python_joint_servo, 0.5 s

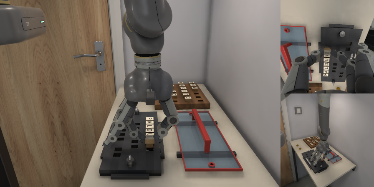R joints 31 47 11 126 -47 12 -152, 433 -139 64, 0 1 -100, -98 20 0, 18, tips 0 -22 175, 30 103 173, 0 20 177, -30 98 176. Torso joints 949. Camera 347 -590 354, 13 92 -36, 99 -16 -4
arm.servo_j([0.539, 0.814, 0.187, 2.203, -0.824, 0.218, -2.645])
arm.gripper.move(0.018)
arm.move_thumb(0.000, -0.022, 0.175)
arm.move_index(0.030, 0.103, 0.173)
arm.move_middle(0.000, 0.020, 0.177)
arm.move_ring(-0.030, 0.098, 0.176)
torso.move(0.949)

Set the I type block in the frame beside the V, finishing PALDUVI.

arm.servo_j([0.527, 0.824, 0.175, 2.199, -0.825, 0.207, -2.634])
arm.gripper.move(0.003)
arm.move_thumb(0.000, -0.008, 0.170)
arm.move_index(0.030, 0.108, 0.170)
arm.move_middle(0.000, -0.002, 0.168)
